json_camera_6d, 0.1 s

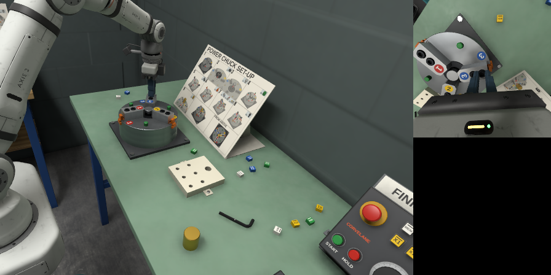R -205 -170 1024, -12 81 58, 5 -57 82, 13. Base. Camera 1474, 12 -81 -58
{"arm": {"position": [-0.205, -0.170, 1.024], "rotation": [-0.992, -0.125, -0.025, 0.052, -0.575, 0.817], "gripper": 0.013}, "base": [0.000, 0.000, 0.000]}

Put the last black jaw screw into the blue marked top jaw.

{"arm": {"position": [-0.206, -0.170, 1.025], "rotation": [-0.838, -0.395, 0.376, 0.533, -0.442, 0.722], "gripper": 0.000}, "base": [0.000, 0.000, 0.000]}
